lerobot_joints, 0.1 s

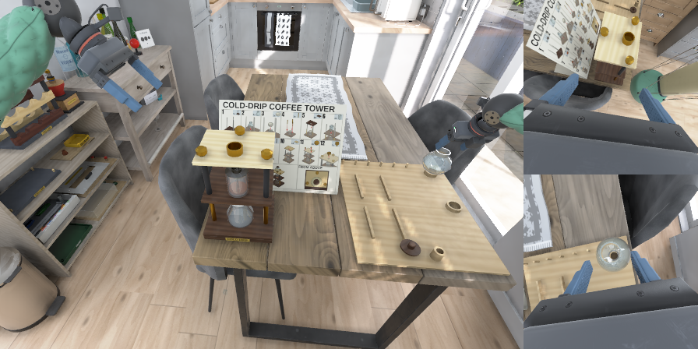R joints 99 80 -110 95 75 -52 31, 790 -704 152, 49 -9 -87, -17 -98 0, 70. L joints 65 46 -40 105 110 -96 -42, 735 200 397, -11 -63 -77, -99 17 0, 110. Torso joints 640. Base. Camera 146 -11 647, 75 -7 -66, -9 -100 0
{"right_j1.pos": 99.3, "right_j2.pos": 80.3, "right_j3.pos": -110.3, "right_j4.pos": 95.1, "right_j5.pos": 74.9, "right_j6.pos": -51.9, "right_j7.pos": 31.2, "right_grip.pos": 63, "left_j1.pos": 64.8, "left_j2.pos": 46.2, "left_j3.pos": -39.6, "left_j4.pos": 104.5, "left_j5.pos": 109.6, "left_j6.pos": -95.7, "left_j7.pos": -41.8, "left_grip.pos": 100, "t1.pos": 639.6, "forward.pos": 0.0, "left.pos": 0.0, "turn_left.pos": 0.0}

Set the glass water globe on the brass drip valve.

{"right_j1.pos": 100.6, "right_j2.pos": 79.5, "right_j3.pos": -113.2, "right_j4.pos": 94.2, "right_j5.pos": 74.9, "right_j6.pos": -49.9, "right_j7.pos": 31.6, "right_grip.pos": 63, "left_j1.pos": 64.9, "left_j2.pos": 46.1, "left_j3.pos": -39.6, "left_j4.pos": 104.5, "left_j5.pos": 109.6, "left_j6.pos": -95.7, "left_j7.pos": -41.8, "left_grip.pos": 100, "t1.pos": 639.2, "forward.pos": 0.0, "left.pos": 0.0, "turn_left.pos": 0.0}
